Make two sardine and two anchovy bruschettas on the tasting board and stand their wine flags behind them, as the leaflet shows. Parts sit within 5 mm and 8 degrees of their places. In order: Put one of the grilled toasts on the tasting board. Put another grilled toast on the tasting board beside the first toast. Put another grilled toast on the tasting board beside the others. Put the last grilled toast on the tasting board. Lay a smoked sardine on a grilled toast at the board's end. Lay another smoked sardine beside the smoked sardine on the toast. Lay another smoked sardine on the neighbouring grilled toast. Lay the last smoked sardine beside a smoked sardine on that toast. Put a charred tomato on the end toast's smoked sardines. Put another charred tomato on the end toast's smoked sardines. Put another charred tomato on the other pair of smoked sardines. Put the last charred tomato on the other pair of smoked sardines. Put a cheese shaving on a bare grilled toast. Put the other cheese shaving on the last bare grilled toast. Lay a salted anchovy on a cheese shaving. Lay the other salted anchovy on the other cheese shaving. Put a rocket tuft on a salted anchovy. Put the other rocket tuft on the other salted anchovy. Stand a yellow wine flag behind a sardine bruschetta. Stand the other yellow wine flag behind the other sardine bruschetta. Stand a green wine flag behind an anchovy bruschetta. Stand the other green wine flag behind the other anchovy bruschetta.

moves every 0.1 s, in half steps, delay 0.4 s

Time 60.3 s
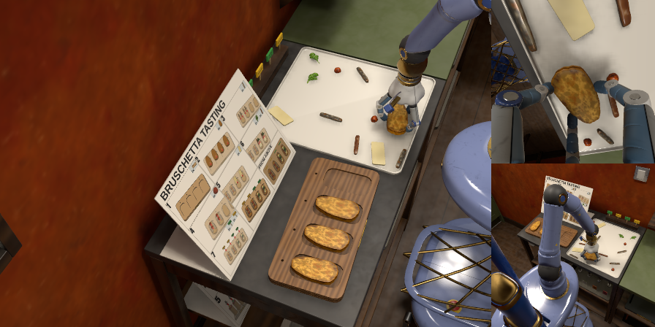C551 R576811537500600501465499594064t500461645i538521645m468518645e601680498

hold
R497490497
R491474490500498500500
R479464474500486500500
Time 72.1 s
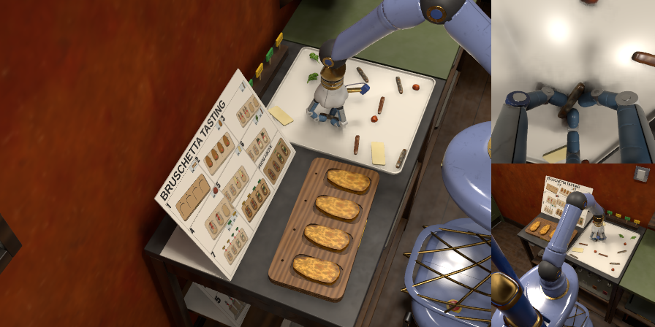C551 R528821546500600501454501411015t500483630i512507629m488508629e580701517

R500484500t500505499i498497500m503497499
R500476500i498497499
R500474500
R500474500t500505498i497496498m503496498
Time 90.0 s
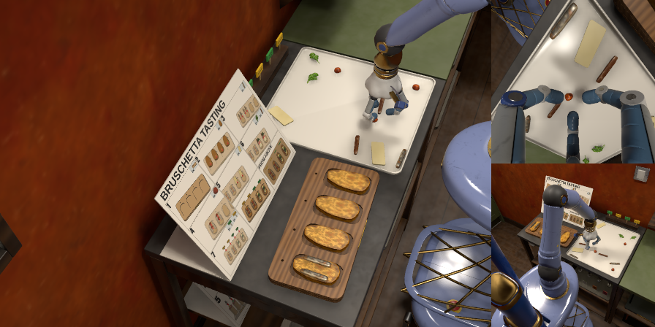C551 R564802543500600500401500515032t500476632i520512632m479512633e603679503

R548502603501486498500
R534502578502490501500
R525500554502494501500
R512498527
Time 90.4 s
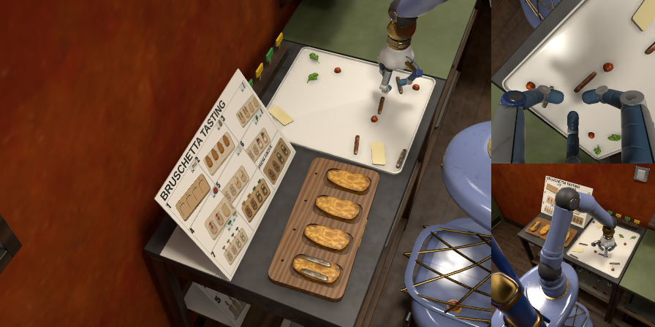C551 R576803568501600500400501501032t500476633i521512633m479512633e604682515

hold
R499500502
hold
hold
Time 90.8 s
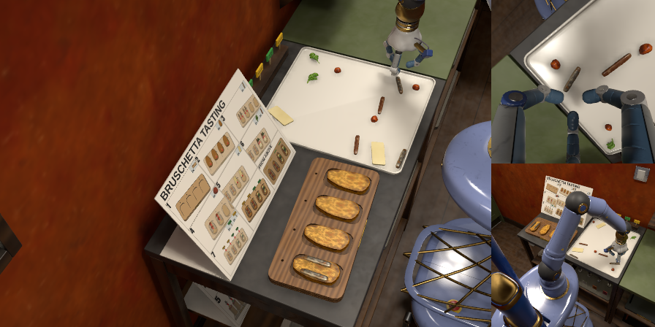C551 R581803578501600500400501497032t500476633i521512633m479512633e605685523

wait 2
R499522497
R498548495
R498570495
R498574495
R499560497502500501500
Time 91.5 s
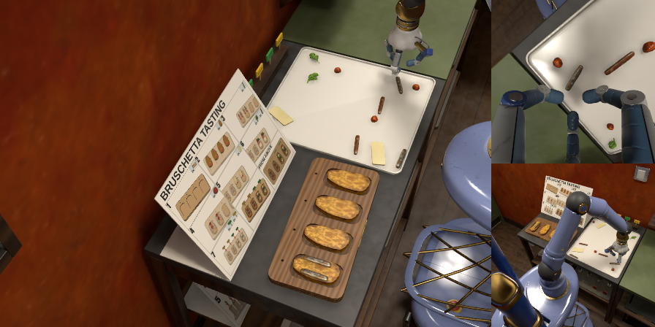C551 R581804578501600500400501498032t500476632i521512633m479512633e604685523

R500538500
R500518500
hold
hold
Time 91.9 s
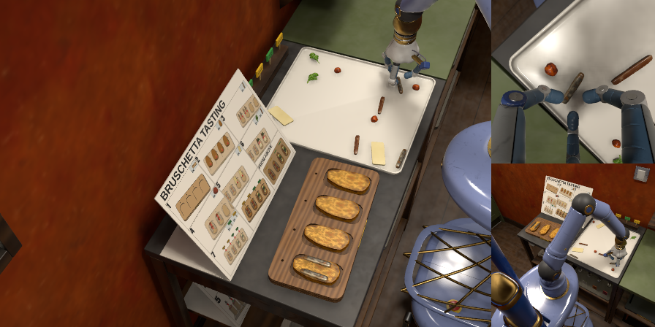C551 R580817577501600500400501498032t500476632i521512633m479512633e599692529

Rt500505500i495498500m504498500
Rt500510500i491496500m509495500
Rt500501499i498499499m502499499
Rt500502499i496498498m505497498
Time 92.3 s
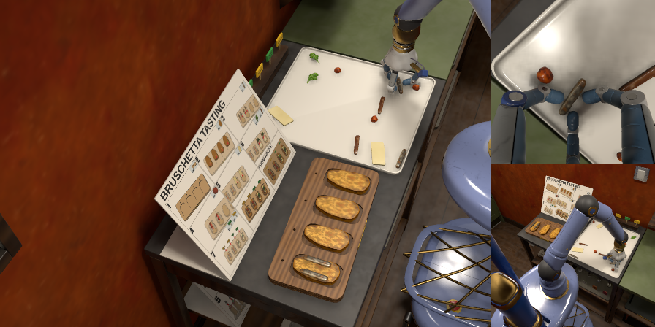C551 R580821577501600501400501498032t500476632i521511632m479512632e598693531

Rt500503498i495497497m505497497
Rm506497497
Rt500504499i496497498m504497498
Rt500504498i497497498m503497498
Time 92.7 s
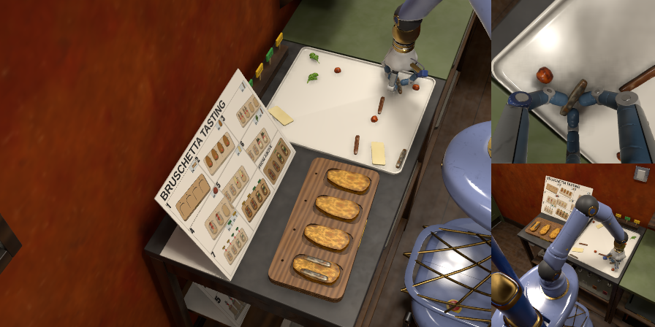C551 R580821577501600501400501498019t500482631i515509631m485508631e598693531

R500496500t500505499i497497499
R500492500m503497498
R500484500t500505498i497497499
R500476500
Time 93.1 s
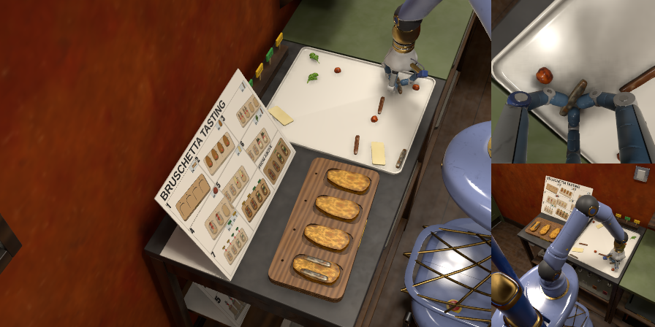C551 R580821577501600501400501498013t500483631i511508629m489508630e598693531

R500474500
R500474500
R500480500
hold
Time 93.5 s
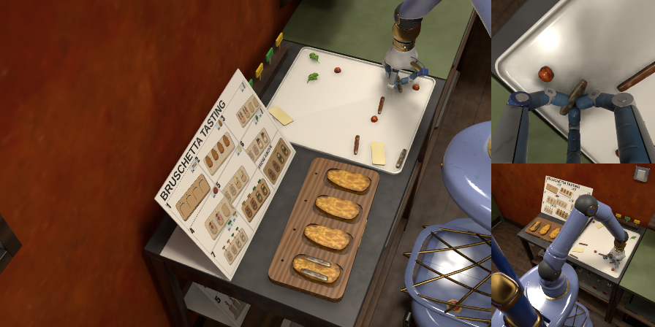C551 R580817577500600501400500498012t500484632i510508630m490508630e599691529

hold
hold
R499478497i498496497m501496499
R495458487500504500500
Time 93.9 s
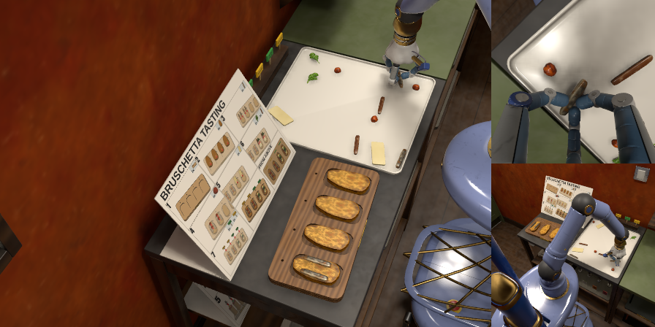C551 R580814577500600501400500498011t500484631i510508630m490508630e601689527

R481444457500516500500
R466446427500526500500
R454460398500536500500i498497498m502497498e502470418
R448480382498542499500
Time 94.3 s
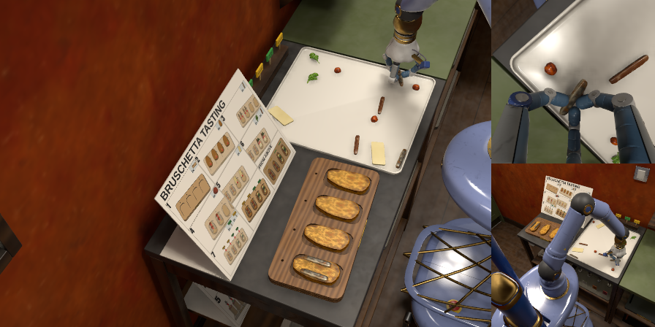C551 R579810576500600501400500499011t500484631i510508630m490508630e602687524

R445492374498548499500
R443498374498552499500
R443500374497554501500
R445500374497556501500
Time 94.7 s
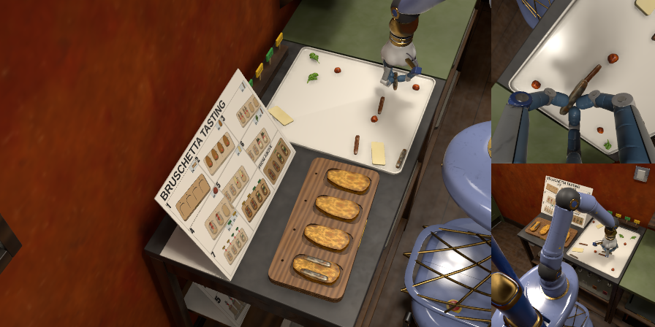C551 R569801553500600502404500527011t500484631i510508630m490508630e603681508

R446500377497558501500
R444500376497560501500
R444500376499560502500
R445500379500560500500e484514430
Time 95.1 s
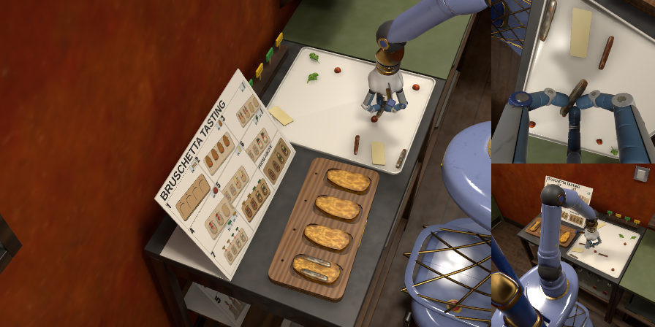C551 R558801530500600501419499558011t500485631i510508631m490508630e602679495

R444500376497560501500e483520428
R442500376497560501500
R444500376497558501500
R445500374499556502500
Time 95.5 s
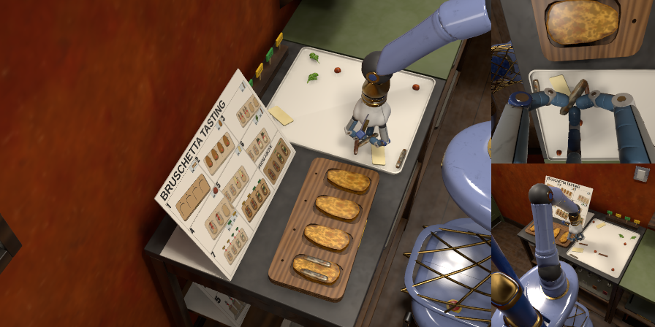C551 R546801504500600502451499587011t500485631i510508631m490508630e600681481

R445500374499552502500
R444502376497550501500
R442508376497546501500
R445516379499542502500
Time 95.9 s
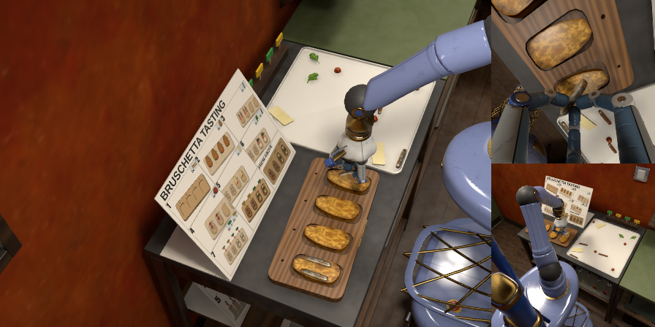C551 R534801478500600502491499600011t500485631i510508631m490508630e596687465

R455532401499532502500
R469546430497520501500
R482546466497510501500
R491536490
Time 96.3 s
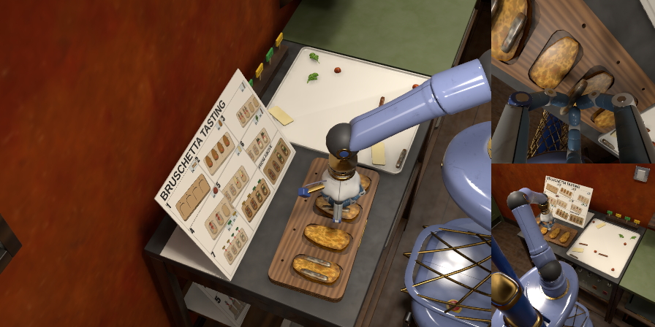C551 R522802451500600502525498597011t500485631i510508631m490508630e592697451

R497520503
R500508504
hold
hold
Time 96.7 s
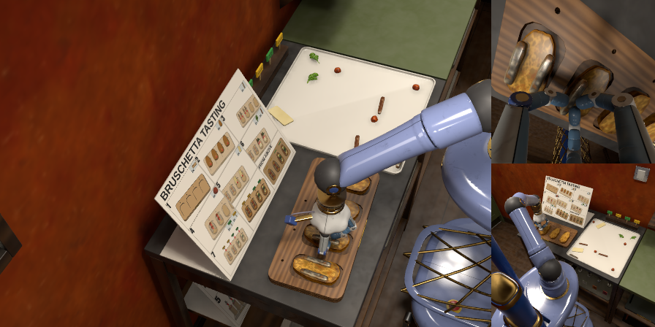C551 R517812441500600501534499594011t500485631i510508631m490508630e587706445

hold
hold
hold
R499500502t500503499i499497498m501497499
R497502501t500499500i504500500m496500501
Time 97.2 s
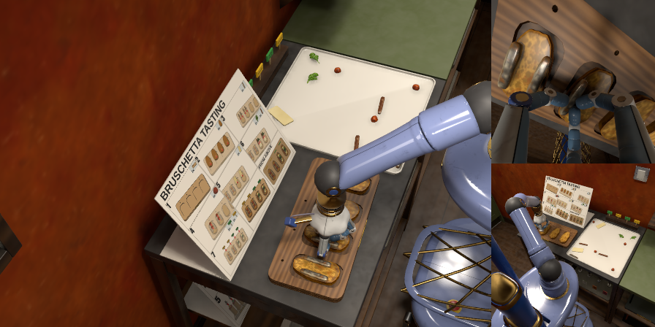C551 R517812442500600501534499594011t500485631i510508631m490508630e587706445

Rt500494501i509503502m491502502
R500498500t500493501i510503502m490503502
R502486501t500494501i508503502m492503502
R502474501i504502501m496502501
R500462500t500499500i501501500e516486498
R500458500
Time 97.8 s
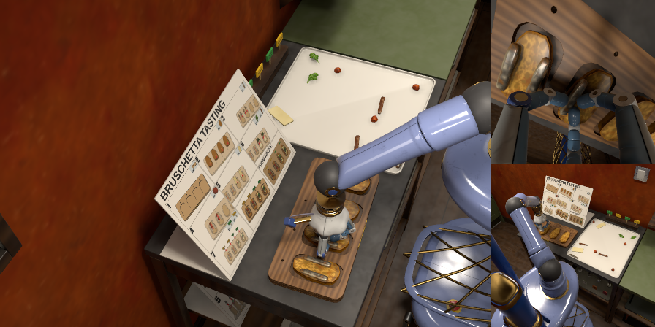C551 R517812442500600501534499594023t500480632i517510632m484509632e586706445

R501472498
hold
hold
hold
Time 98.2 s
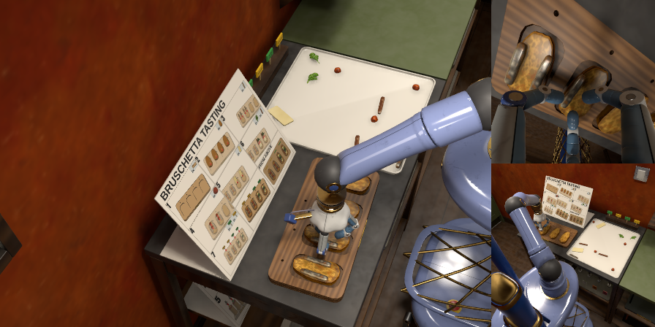C551 R517807442499600501534500594031t500477632i520512633m480511633e589703445

R514490513500498500500t500498500i502501500m498502500
R531482528500496500500t500492500i507504500m493504500
R556480552499492497500t500488505i512507506m489507506
R574486571497486492500t500486510i515508512m486508512
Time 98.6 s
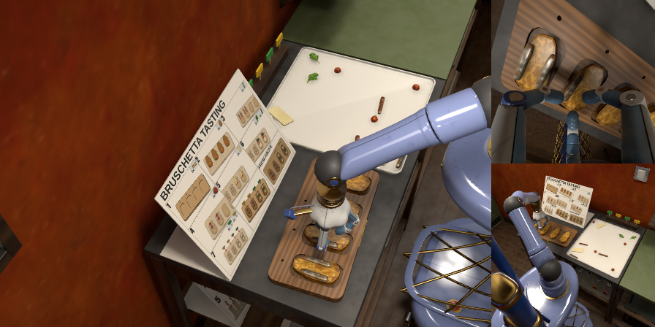C551 R517804442500600501534499594031t500477632i520512633m480511633e589703445

R592494587494480489500t500488512i509505511m491505511
R601498595493476486500i507504508m493504508
R607498597494472484500t500497504
R607498597494472484500
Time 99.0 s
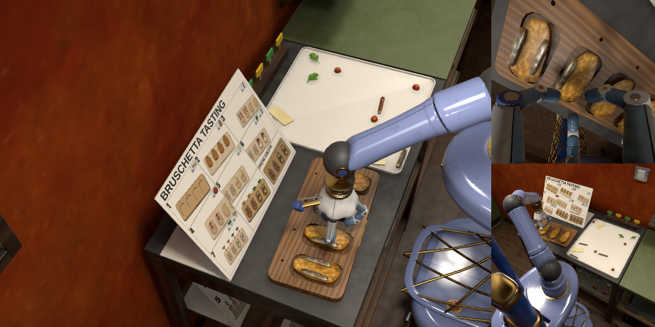C551 R526801449500600500530500595050t500467636i529517636m472517636e595694451

R606500599491472485500
R603500596491474485500t500498500
R596502591492478488500
R588504581493482491500e519484538
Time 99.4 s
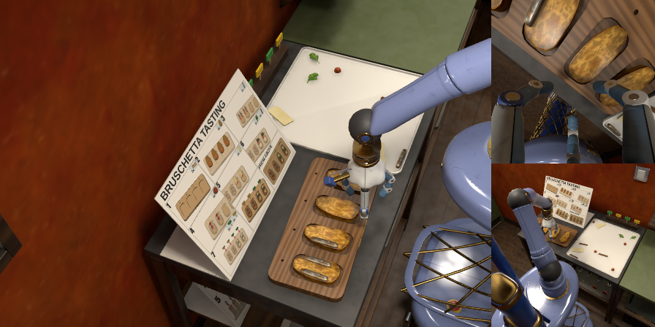C551 R547801468510599495512504599071t500458647i538522647m462522647e602683466

R563512557497488492500
R536518533
R515514517
R506506507
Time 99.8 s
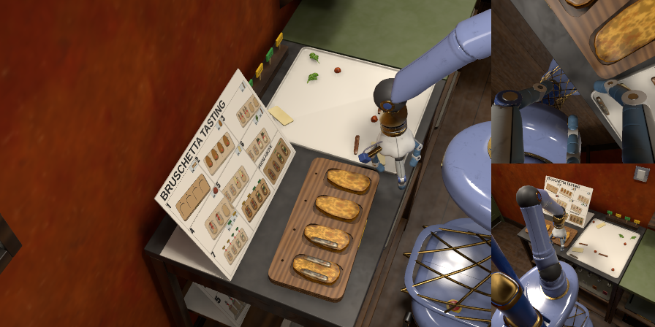C551 R571801489519598490494511599073t500456646i538522647m462522647e608677477

hold
hold
hold
hold
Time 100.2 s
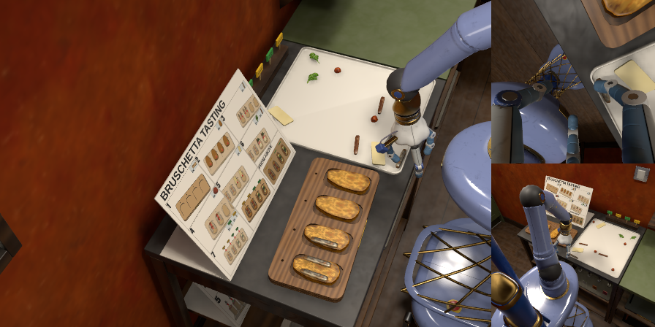C551 R575804494521597490492511599073t500456646i538522647m462522647e606678478

hold
R499516502
R499530502
R497538501
R500538500
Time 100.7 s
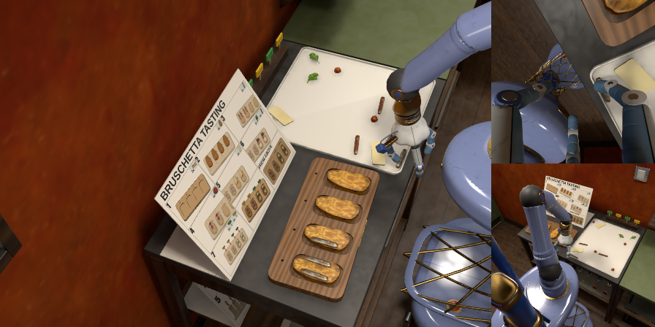C551 R576804494522597491492511599073t500456646i538522647m462522647e606678478

R500530500
R502520501
R504510502
R507504505
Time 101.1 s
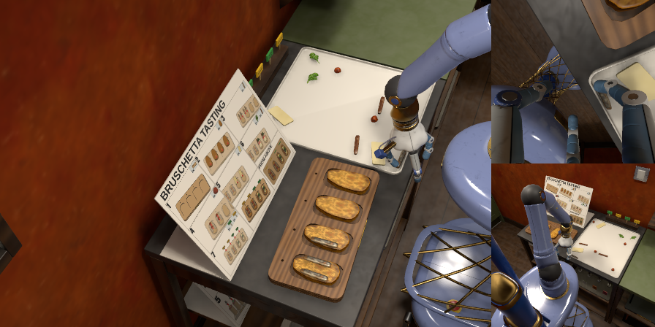C551 R575811494522597491492511599073t500456646i538522647m462522647e599682477

R509502510
R509500515
R508500517
R507500520i500502500
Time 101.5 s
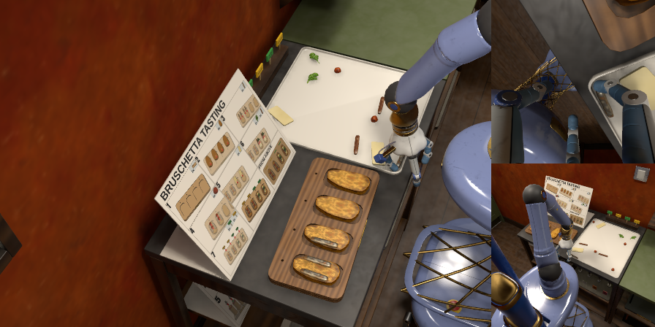C551 R576814494522597491492511599072t500456646i538521647m462522647e597683477

R506500522
R505500524
R505500524
R504500526i501502500
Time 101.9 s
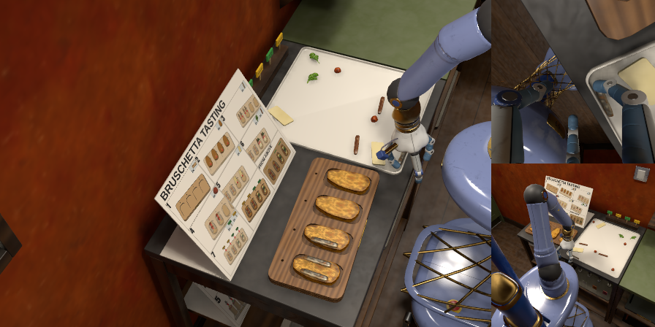C551 R578814498522597491492511599072t500456646i538521647m462522647e597683479

R502500525
R500500526
R500502526
R500502526
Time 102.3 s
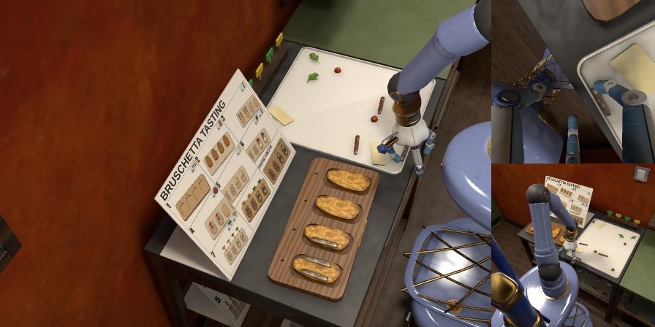C551 R579814503522597491492511599072t500456646i538522646m462522647e596683481

R500500526
R500500526i501501501
R498500525
R495500526
